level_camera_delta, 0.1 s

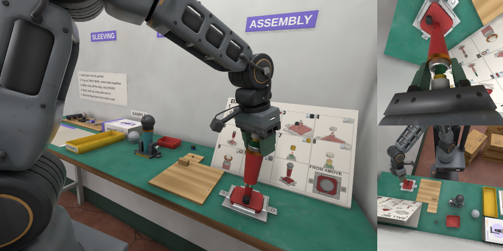R 191 147 419, 32 94 14, -42 0 91, 46. Base. Camera 319, 2 25 97, 100 -7 0

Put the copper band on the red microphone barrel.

R500501500500500501513
